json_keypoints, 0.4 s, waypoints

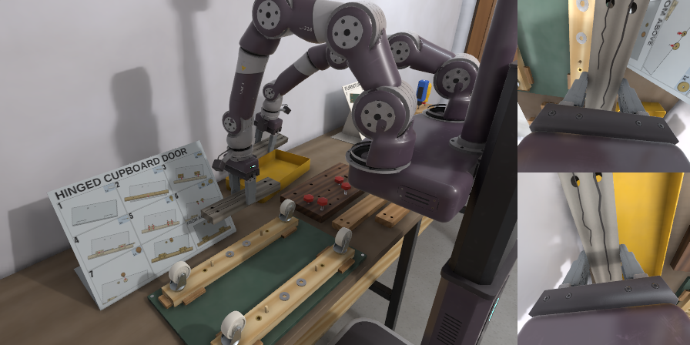R 631 -24 124, 21 3 -98, -97 -14 -21, 54. L 398 286 133, -1 0 -100, 100 1 -1, 54. Base. Camera -236 799 636, 65 -59 -47, -68 -73 -3
{"right": {"points": [605.8, -27.8, 240.7, 667.2, -18.6, 131.5, 595.2, -28.9, 115.5]}, "left": {"points": [399.4, 285.6, 253.3, 435.6, 285.7, 133.0, 361.2, 285.3, 133.6]}, "base": [0.0, 0.0, 0.000]}

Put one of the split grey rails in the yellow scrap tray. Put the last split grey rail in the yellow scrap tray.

{"right": {"points": [610.9, -25.2, 182.3, 663.9, -17.5, 70.2, 601.3, -26.5, 58.4]}, "left": {"points": [399.4, 285.9, 253.8, 430.7, 285.9, 133.5, 366.3, 285.6, 134.0]}, "base": [0.1, -0.1, 0.000]}
